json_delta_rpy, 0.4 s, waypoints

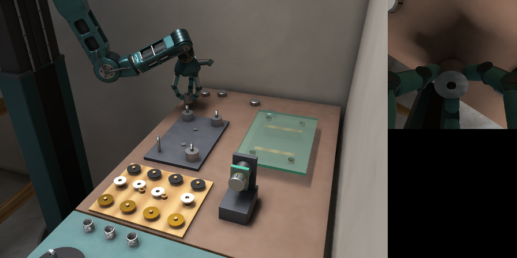R 400 219 49, 0 0 -100, 14 -99 0, 33, tips 0 -25 152, 20 12 152, -22 13 152. Base. Camera 871 -921 619, -32 80 -51, 93 35 -3

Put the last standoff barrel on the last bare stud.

{"arm": {"position": {"x": 6.0, "y": -72.6, "z": 40.0}, "rotation": {"roll": 0.1, "pitch": -0.1, "yaw": -14.1}, "grip": 0.12, "thumb": {"thumb_x": 0.0, "thumb_y": 15.6, "thumb_z": -7.0}, "index": {"index_x": -20.1, "index_y": -12.0, "index_z": -11.0}, "middle": {"middle_x": 19.1, "middle_y": -11.6, "middle_z": -9.5}}, "base": {"forward": 0.1, "left": 0.0, "turn_left": 0.0}}
